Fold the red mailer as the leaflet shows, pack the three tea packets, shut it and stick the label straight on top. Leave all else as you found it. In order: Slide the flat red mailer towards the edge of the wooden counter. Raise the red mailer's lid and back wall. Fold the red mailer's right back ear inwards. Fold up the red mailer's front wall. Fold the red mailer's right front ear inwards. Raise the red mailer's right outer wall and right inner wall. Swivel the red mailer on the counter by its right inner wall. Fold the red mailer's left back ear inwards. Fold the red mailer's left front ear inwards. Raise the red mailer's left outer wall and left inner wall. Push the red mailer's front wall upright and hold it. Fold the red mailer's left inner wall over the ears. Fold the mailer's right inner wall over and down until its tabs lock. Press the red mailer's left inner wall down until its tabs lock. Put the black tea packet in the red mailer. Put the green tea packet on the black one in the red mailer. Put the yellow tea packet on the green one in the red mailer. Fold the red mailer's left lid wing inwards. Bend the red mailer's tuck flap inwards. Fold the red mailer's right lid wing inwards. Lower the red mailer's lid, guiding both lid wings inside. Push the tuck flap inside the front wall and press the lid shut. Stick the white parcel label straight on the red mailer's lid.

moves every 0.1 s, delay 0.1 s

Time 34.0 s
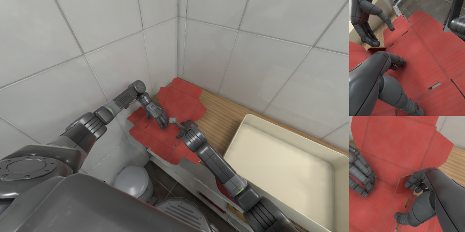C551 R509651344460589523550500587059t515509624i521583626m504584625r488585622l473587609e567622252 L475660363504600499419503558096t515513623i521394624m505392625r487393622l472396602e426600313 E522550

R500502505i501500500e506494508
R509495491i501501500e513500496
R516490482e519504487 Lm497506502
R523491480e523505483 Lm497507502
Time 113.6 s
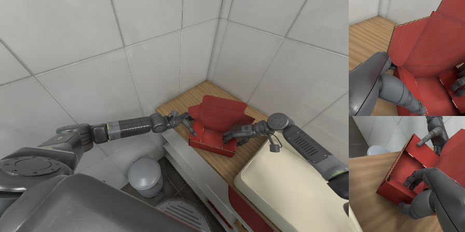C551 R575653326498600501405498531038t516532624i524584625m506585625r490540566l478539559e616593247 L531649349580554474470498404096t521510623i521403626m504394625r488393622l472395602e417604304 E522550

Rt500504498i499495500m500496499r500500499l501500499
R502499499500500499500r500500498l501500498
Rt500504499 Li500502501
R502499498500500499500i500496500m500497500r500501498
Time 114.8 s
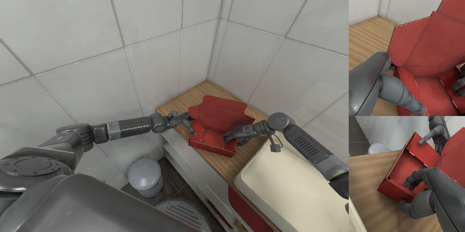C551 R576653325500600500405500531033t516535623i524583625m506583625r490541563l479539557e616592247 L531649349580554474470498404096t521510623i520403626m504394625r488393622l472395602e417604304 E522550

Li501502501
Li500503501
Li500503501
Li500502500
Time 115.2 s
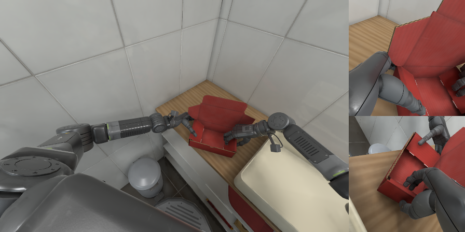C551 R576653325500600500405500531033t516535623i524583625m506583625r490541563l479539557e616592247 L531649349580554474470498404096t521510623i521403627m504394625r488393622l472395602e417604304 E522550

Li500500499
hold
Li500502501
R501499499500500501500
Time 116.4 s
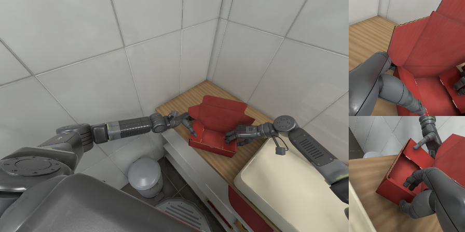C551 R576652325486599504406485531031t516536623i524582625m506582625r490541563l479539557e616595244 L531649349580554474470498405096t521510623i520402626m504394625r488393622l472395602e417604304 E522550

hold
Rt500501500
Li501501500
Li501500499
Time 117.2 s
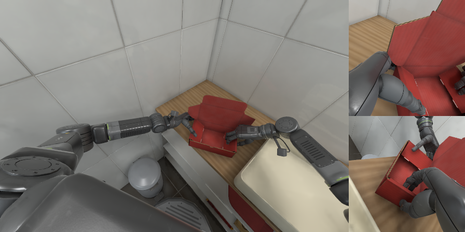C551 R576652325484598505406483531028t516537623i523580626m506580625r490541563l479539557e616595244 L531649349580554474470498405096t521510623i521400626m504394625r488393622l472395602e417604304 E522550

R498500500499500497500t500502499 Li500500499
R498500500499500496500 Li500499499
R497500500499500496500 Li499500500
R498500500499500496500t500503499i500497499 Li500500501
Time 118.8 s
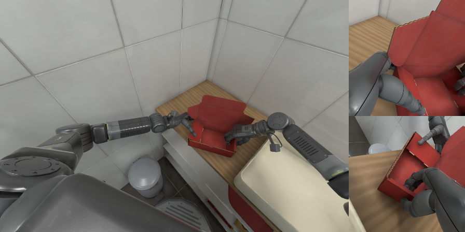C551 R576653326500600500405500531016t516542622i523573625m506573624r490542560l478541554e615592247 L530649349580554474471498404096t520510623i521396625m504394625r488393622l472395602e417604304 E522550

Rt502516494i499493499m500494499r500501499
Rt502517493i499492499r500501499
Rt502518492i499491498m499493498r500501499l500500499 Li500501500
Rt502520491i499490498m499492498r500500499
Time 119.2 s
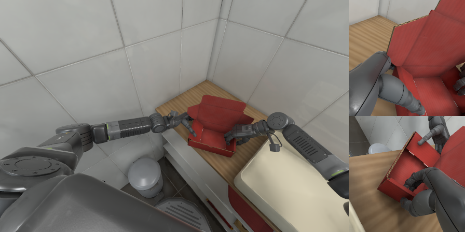C551 R576653326500600500405500531015t516542622i523573625m507573625r490542559l479541553e615592248 L530649349580554474470498405096t519509623i522393624m504394625r488393622l472395602e417604304 E522550

Rt502521491i499489498m499491498r500500498
R498499500501499502500t503522490m500491497l500501499
R498499500501499503500t503523489i499488498m500490497r500501499 Lt494499500
R498499500501500503500t503523488i499488497r500501499
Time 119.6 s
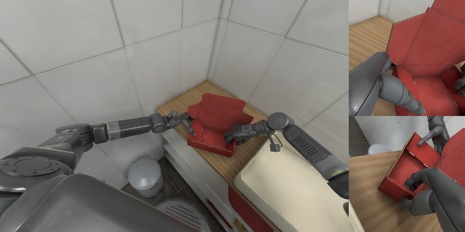C551 R575653326498600500405498531015t516543622i523573625m506573625r490542557l478542552e615593247 L530649349580554474470498405096t518509623i521394624m504394625r488393622l472395602e417603304 E522550

R498498499501500503500
R499498499501500504500 Li499501501
R499498500502500505500
R499498500502500505500
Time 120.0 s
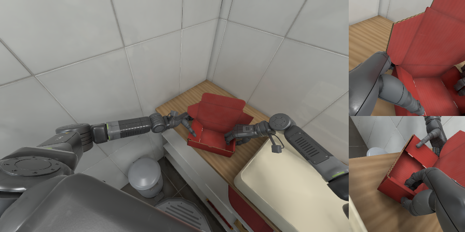C551 R575653326494600501405494531014t516544622i523572625m506572625r490543557l478542552e615593246 L530649349580554474470498404096t518509623i521393624m504394625r488393622l472395602e417603304 E522550

R499497500502500505500
R499497500502500505500
R499497500
hold
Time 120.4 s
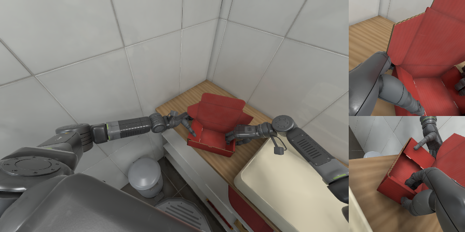C551 R575653326488599504406487530013t516544622i523572625m506572625r490543557l478542552e615595245 L530649349580554474471498404096t518510623i520393624m504394625r488393622l472395602e417604304 E522550

Li501503501
hold
hold
hold
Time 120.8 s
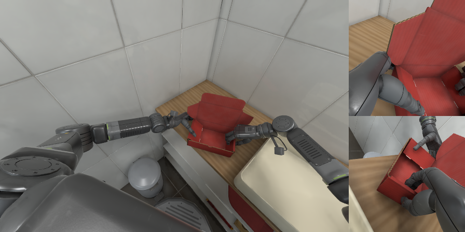C551 R575653326488599504406487530013t516544622i523572625m506572625r490543557l478542552e615595245 L530649349580554474471498404096t518510623i521395624m504394625r488393622l472395602e417604304 E522550

Li500502500
R499497500501500501500 Li500503500
R500497499501500503500 Li500503501
R500497499502500505500 Li500503501
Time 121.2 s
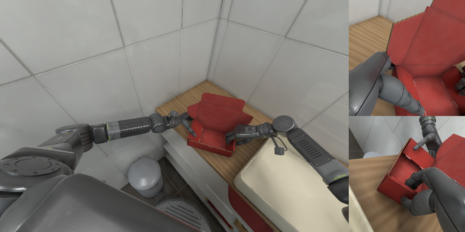C551 R575653326486599504406486530013t516544622i523572625m506572625r490543557l478542552e615595244 L530649349580554474471498404096t518509623i521397624m504394625r488393622l472395602e417604304 E522550

R501498499502500506500 Li500504501
R501498499502500506500 L500502500i500507502
R502498499502500505500t502521490i499487497m499489496l500500499 Li500508502
R502498499502500505500 Li500508502
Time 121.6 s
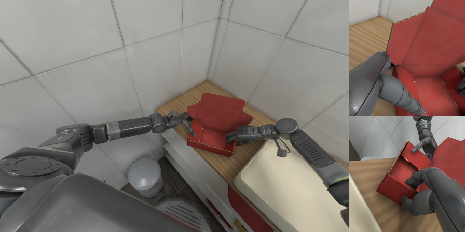C551 R576653325479597507407478530013t516545621i524573625m506573625r490543556l478542552e615597243 L530649349580554475471498404096t518510623i521399625m504394625r488393622l472395602e417604304 E522550

R502498499502500505500 Li499508502
R501498499502500505500e501501499 Li499508502
R501498500 Li499508502
Rt501518491 Li499506501
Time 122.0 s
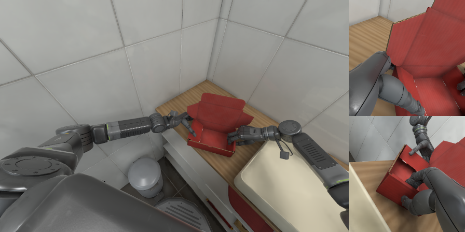C551 R576652325473596509409472529011t516546621i524573625m506573625r490543556l478542551e615597242 L530649349580554475471499404096t518511623i521402626m504394625r488393622l472395602e417604304 E522550

hold
Lt494497500i499505501
Li500506501
hold
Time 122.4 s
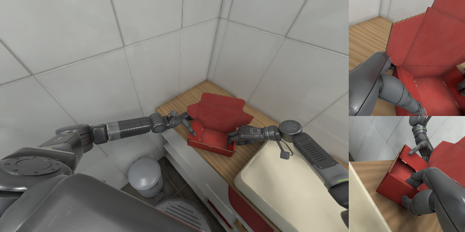C551 R576652325473596509409472529011t516546621i524572625m506572625r490543556l478542551e615597243 L530649349581554475471499404096t519510623i521402626m504394625r488393622l472395602e417604304 E522550

Li500506501
hold
hold
Li499506501
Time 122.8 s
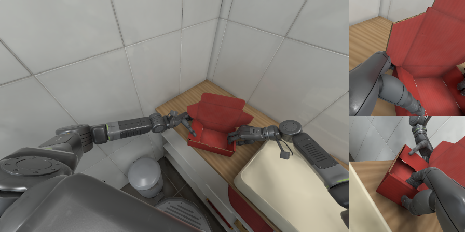C551 R576652325473596509409472529011t516546621i524572625m506572625r490543556l478542551e615597243 L530649349581554475471499404096t519510623i521403626m504394625r488393622l472395602e417604304 E522550

Rt501514493i499489497m500491497
Rt500508496i499492498m500494498r500500499 Li499506502
Rt499504499i499494499m500496499
Rt499502499i499496499m500497499 Li499506501
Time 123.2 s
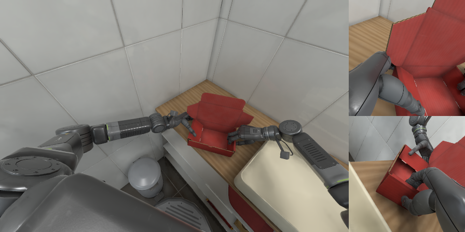C551 R576652325473596509409472529012t516545622i524572625m506572625r490543556l478542551e615597243 L530649349581554475471499404096t519510623i521402627m504394625r488393622l472395602e417604304 E522550

R500499499501501499500t499501500i500498500m500499500 Li500505500
R499500499503501495500i500498500 Li500502500
R499500499506501490500t499502500
R498501499508501487500i500499500 Li500501501
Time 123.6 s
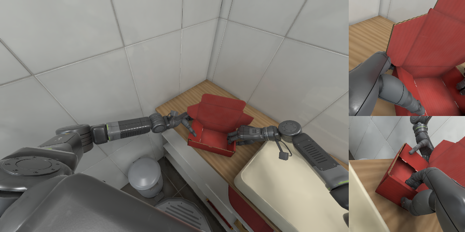C551 R576652326480597513407477529014t516543623i524571625m506572625r490543556l478542551e616597241 L530649349580554475471498404096t519509623i520403626m504394625r488393622l472395602e417604304 E522550

R498502499509502486500t499502500m501500500r500500501
R499502499508502487500l501500501 Li500501500
R499502499508501487500 Li501501500
R499503499508501487500r500500501 Li501500500
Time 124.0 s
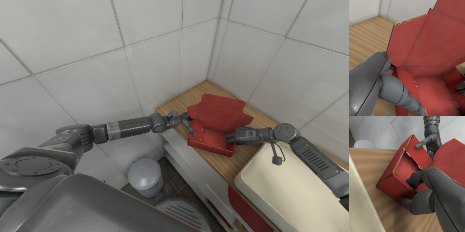C551 R576653326497597524405490529015t515543623i524573625m507572625r490543556l478542551e619596237 L531649349580554475471498404096t519509623i520402626m504394625r488393622l472395602e417604304 E522550

R499503500508501488500l501499501
R500502500505501493500i500497499r500499501
Rt500502499l500499501 Li500501500
hold
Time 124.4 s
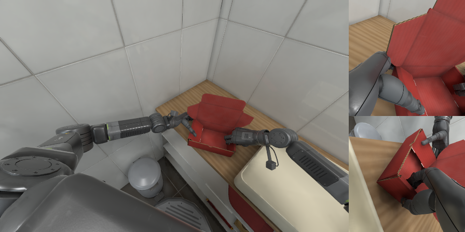C551 R576654327510594533405500530016t515542623i524573625m507573625r490542558l479541552e621595235 L531649349580554474471498404096t519509623i521400626m504394625r488393622l472395602e417604304 E522550

Rr499500501l500500501
hold
Li500501500
hold
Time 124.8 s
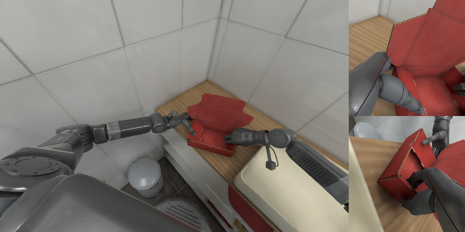C551 R576654327510594533405500530016t515542623i524573625m507573625r490542559l478541553e621595235 L531649349580554474471498404096t519508623i521401626m504394625r488393622l472395602e417604304 E522550

Rt502508497i499493499m499496499 Li500502500
Rt503518492i498488498m499491497 Li500503501
Rt504526487i498484497m499487496r500500499
Rr500501498l500501499 Li500503501
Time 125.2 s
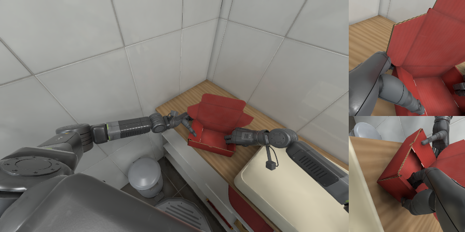C551 R576654327510594533405500530013t515544623i523573625m506571624r490542559l478541553e621595235 L531649349580554474471498404096t519508623i521402626m504394625r488393622l472395602e417604304 E522550

Rl500501498
Rr500501498 Li501502500
hold
Li500502501
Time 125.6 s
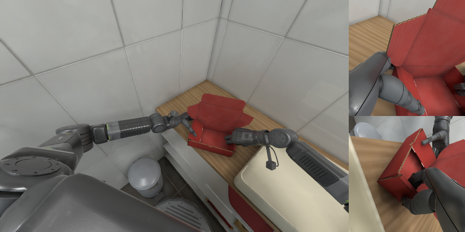C551 R576654327510594533405500530010t515545622i523570625m506570624r490543556l478542551e621595235 L531649349580554474471498404095t519509623i521403626m504394625r488393622l472395602e417604304 E522550

Li500502501
R500500499501499502500 Li500503501
R501499499501499504500 Li500502500
R501499499501499505500 Li500501500
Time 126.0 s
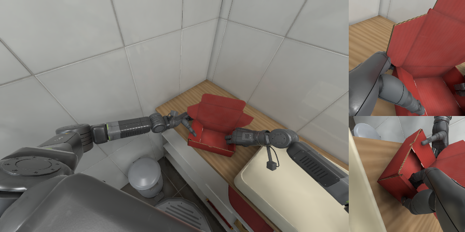C551 R577654326507594533404497529009t515546622i523570625m506569624r490543556l478542551e621595234 L531649349580554475471498404096t519509623i521403626m504394625r488393622l472395602e417604304 E522550

R501499499502498504500
R500498499502498504500t504523488i499487496 Li500499500
R500497500502498505500 Li500501500
R500497500502498505500 Li500501500
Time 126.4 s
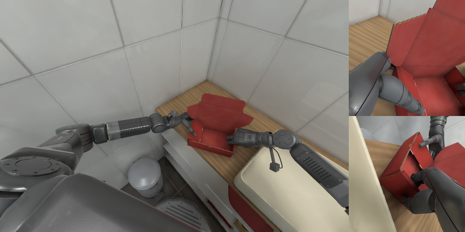C551 R577654326500593536404490526004t516549621i524567624m506568624r490543556l478542551e620596233 L530649349580554474471498404096t519509623i521401626m504394625r488393622l472395602e417604304 E522550

R500498499502498505500 Li500502500
R500498499501498505500 Li500503501
R499497499501499504500
R499498500 Li499503501
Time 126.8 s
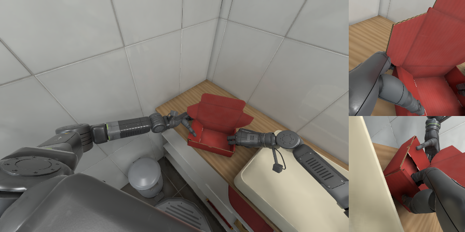C551 R577654326493593537404483524004t516549621i524568624m506568624r490543556l478542551e620598232 L530649349580554474471498404096t519509623i521402626m504394625r488393622l472395602e417604304 E522550

R499498500 Li499502500
Rt503520490i498488497m499490497 Li499501500
hold
Li500499500
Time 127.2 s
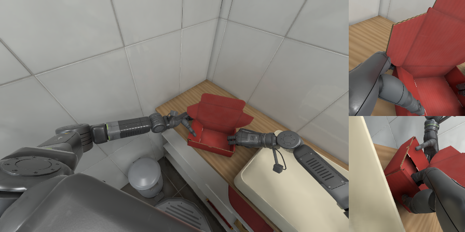C551 R577654326493592537404483524004t516549621i523568625m506568625r490543556l478542551e620598231 L530649349580554475471498404096t519509623i520402626m504394625r488393622l472395602e417604304 E522550

hold
Li500501500
R499498501497500499500t503515492i499490497m500492497e502494506 Li500503501
R499497501492501496500t503513494i499491497m500494497
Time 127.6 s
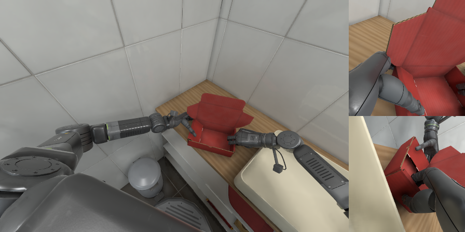C551 R577654326493593536404484524004t516549621i523568625m506568625r490543556l478542551e620597232 L530649349580554474471498404096t519509623i520402626m504394625r488393622l472395602e417604304 E522550

R499496502489503494500t503511495i499492498m500495498 Li500503501
R499496502488503494500t502510495 Li500502500
R500496502488503494500t502510496i499493498m500496499
R500496502488502494500i499492498m500495499 Li500501500
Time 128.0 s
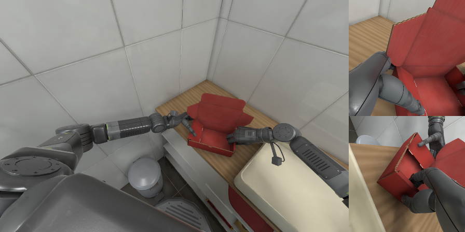C551 R577653326501597522404494528005t516548622i523568625m506568624r490543556l478542551e620594237 L530649349580554475471498404096t519509623i520402626m504394625r488393622l472395602e417604304 E522550

R500497501491502496500i499493498
R500498500496501498500
Rt501512495
hold
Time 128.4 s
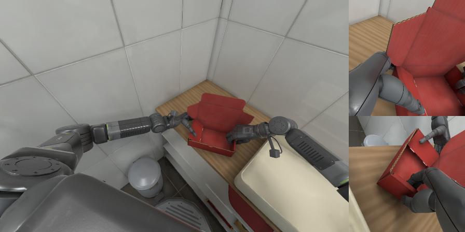C551 R577652326506599513405502530005t516547623i523567625m506568624r490543556l478542551e619591243 L531649349580554474471498404096t519509623i521401626m504394625r488393622l472395602e417604304 E522550

hold
Li501502500
Rt501511495
R501499499 Li500502500
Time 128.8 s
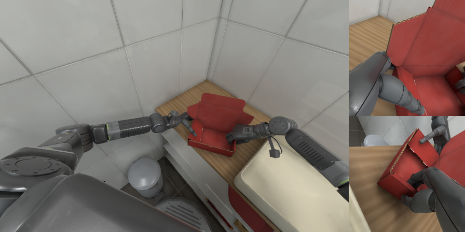C551 R577652326506599513405502530005t516548623i523568625m506568624r490543556l478542551e619591243 L531649349580554474471498404096t519509623i521402626m504394625r488393622l472395602e417604304 E522550

Li500502501
Li500503501
hold
Li500504501
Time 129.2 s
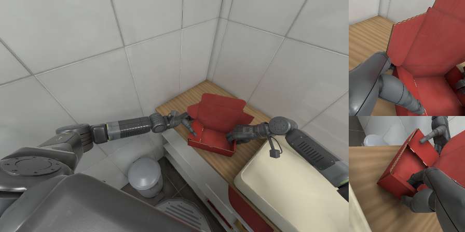C551 R577653326506599513405502530005t516548623i523568625m506568624r490543556l478542551e619591243 L531649349580554474471498404095t519509623i521403626m504394625r488393622l472395602e417604304 E522550

hold
R501501499
R501504500 Li499504501
R500506499
